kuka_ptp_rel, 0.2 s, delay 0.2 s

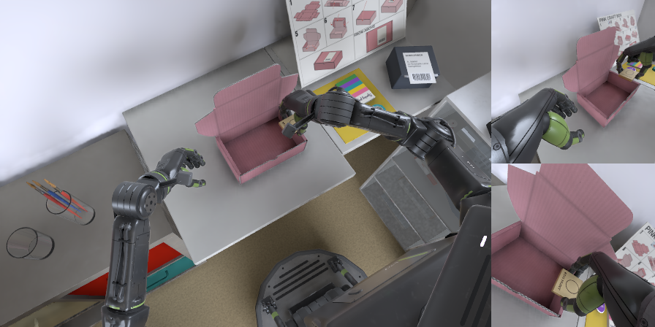R joints 54 26 -48 110 31 -101 52, 513 -105 109, -1 0 -100, 100 2 -1, 45, tips 15 14 124, 24 73 126, 6 74 125, -10 42 56, -22 42 51. L joints 47 52 -34 105 82 -70 26, 493 181 141, -18 -46 -87, -94 35 1, 35, tips 15 -22 125, 21 -71 125, 4 -72 125, -13 -72 122, -28 -74 109. Torso joints 388. Base. Camera 176 209 903, 34 -17 -92, -49 -87 -2

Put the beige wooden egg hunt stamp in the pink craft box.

R: PTP_REL {A1 4.64, A2 -6.23, A3 -6.90, A4 -7.46, A5 0.30, A6 1.88, A7 5.77}
R: GRIP(30.5)
L: PTP_REL {A1 -0.08, A2 -0.03, A3 -0.05, A4 0.05, A5 -0.10, A6 0.08, A7 0.03}
SET_torso({t1 0.9})
